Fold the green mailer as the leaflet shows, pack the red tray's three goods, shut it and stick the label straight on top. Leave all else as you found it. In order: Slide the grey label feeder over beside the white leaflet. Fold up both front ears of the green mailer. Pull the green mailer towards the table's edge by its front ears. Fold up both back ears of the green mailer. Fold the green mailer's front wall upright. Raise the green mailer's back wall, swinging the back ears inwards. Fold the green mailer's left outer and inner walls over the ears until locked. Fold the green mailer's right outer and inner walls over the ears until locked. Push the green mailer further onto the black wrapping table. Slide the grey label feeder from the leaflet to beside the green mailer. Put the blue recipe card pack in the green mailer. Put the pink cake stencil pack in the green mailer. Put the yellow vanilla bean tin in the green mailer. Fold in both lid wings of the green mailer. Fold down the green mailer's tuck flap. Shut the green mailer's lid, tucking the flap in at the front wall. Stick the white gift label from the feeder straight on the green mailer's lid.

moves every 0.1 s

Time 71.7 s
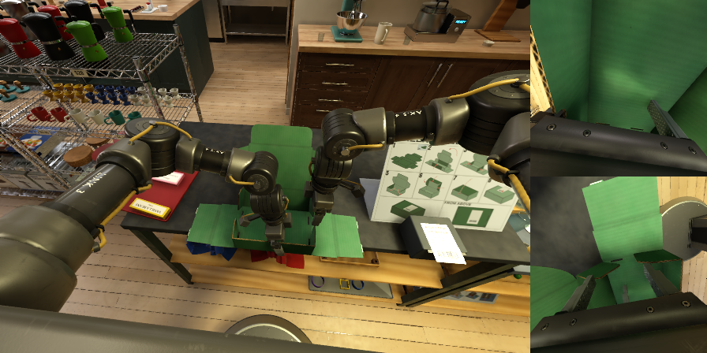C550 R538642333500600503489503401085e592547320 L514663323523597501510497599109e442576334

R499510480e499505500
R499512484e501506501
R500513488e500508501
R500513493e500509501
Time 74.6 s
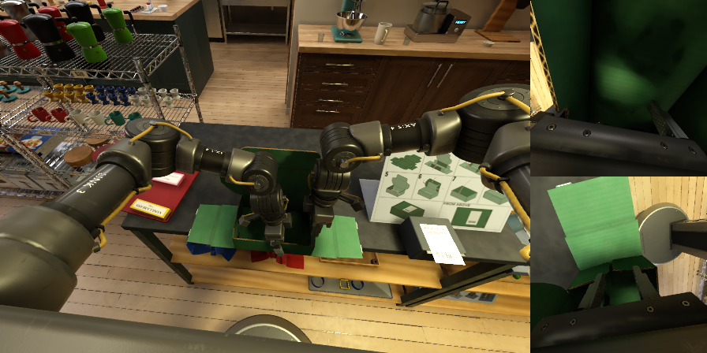C550 R537648323498600491489491401048e592553319 L513664323522597499511499599109e441576334

L496458497
L494451498
L490454500500502500500
L471470500503512499500e469474503
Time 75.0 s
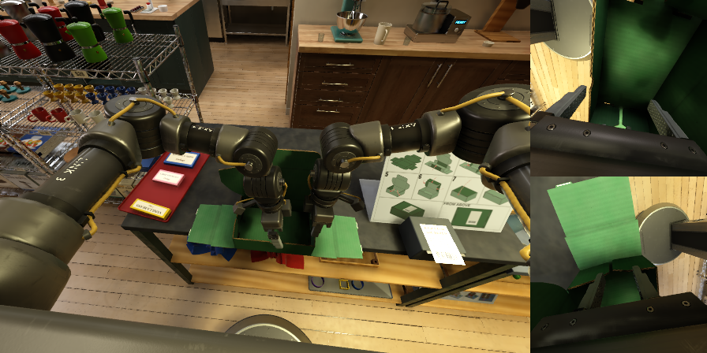C550 R537648323498600491489491401048e592553319 L511644322523597498511499599108e438564336

L451488498506522497500e445485499
L440497497508527496500
L439498496509528496460
L440498496509528496460
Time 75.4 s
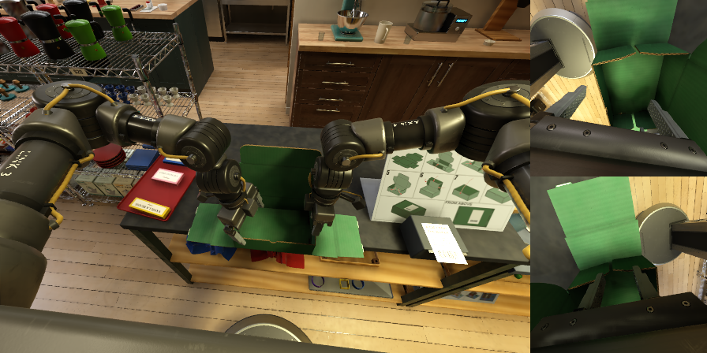C550 R537646323498600491489491401048e592552319 L488639321528596501546486588108e411558334

L443499496508528496460
L443504498509531496460
L445511500510533495460e433507457
L450518502511533495460
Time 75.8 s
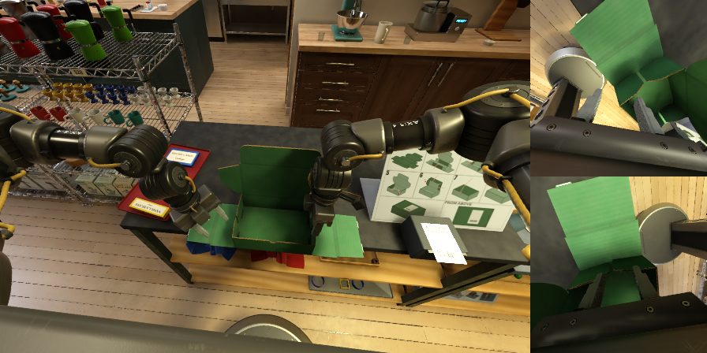C550 R537647323498600491489491401049e592552319 L463641319534594500578471556050e380561319

L455523504512534495460
L457526504511534495465
L458526505511533495500
L465527504509526496500
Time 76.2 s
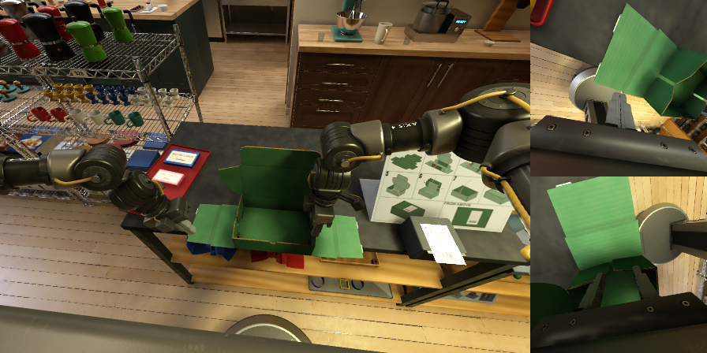C550 R537648323498600491489491401048e592553319 L444652321541591497591459507000e362566301

L474527503506517498500
L484522502503509499500
L492515502
L498507501
